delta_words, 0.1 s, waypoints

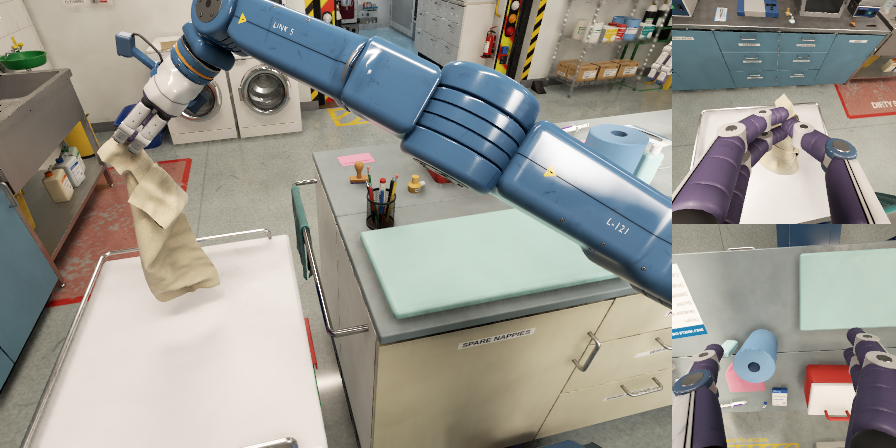R 741 254 855, 0 100 0, -98 0 -21, 126, tips 0 -75 146, 12 74 147, -12 74 147. L -308 229 533, -76 65 1, -4 -6 100, 0, tips 0 7 146, 12 -3 146, -12 -3 148. Camera 676, -2 59 80, 100 3 0

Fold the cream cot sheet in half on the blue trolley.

R up 1 tipaway 0 L right 0 tipaway 0t500482491i500512494m500516492
